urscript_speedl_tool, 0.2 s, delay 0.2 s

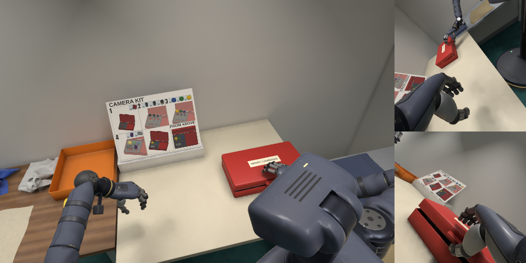R 254 886 712, -47 71 52, -48 -70 53, 59, tips 15 9 125, 21 84 126, 4 84 125, -13 84 121, -28 86 109. L -287 803 531, 0 100 0, -93 0 -37, 41, tips 15 -19 124, 21 -75 125, 4 -75 125, -13 -74 122, -27 -77 110. Base. Camera 977, -4 64 76, 100 7 0

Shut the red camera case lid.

speedl(in_tool([0.001, -0.011, 0.012, 0.00, 0.00, 0.00]), a=5) # right
rq_move(103) # right
set_thumb([0.000, 0.000, 0.000]) # right
set_index([0.000, 0.000, 0.000]) # right
set_middle([0.000, 0.000, 0.000]) # right
set_ring([0.000, 0.000, 0.000]) # right
set_little([0.000, 0.000, 0.000]) # right
speedl(in_tool([0.000, 0.000, 0.000, 0.00, 0.00, 0.00]), a=5) # left
rq_move(146) # left
set_thumb([0.000, 0.000, 0.000]) # left
set_index([0.000, 0.000, 0.000]) # left
set_middle([0.000, 0.000, 0.000]) # left
set_ring([0.000, 0.000, 0.000]) # left
set_little([0.000, 0.000, 0.000]) # left
set_base([0.000, 0.000, 0.00])
